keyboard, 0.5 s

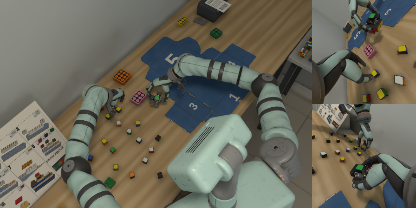R -2 1104 734, -11 93 -34, -96 -1 27, 50, tips 13 7 105, 20 70 105, 5 70 105. L -167 1126 719, -5 100 4, -58 0 -81, 17, tips 12 -19 104, 13 -60 105, 6 -36 63. Base. Camera 1185, -1 84 54, 100 1 0

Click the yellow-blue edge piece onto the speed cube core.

R> d13 r3 w11 k20 e7 j7 x15 thumb 2 13 -9 index 0 -8 -3 middle 0 -7 -3
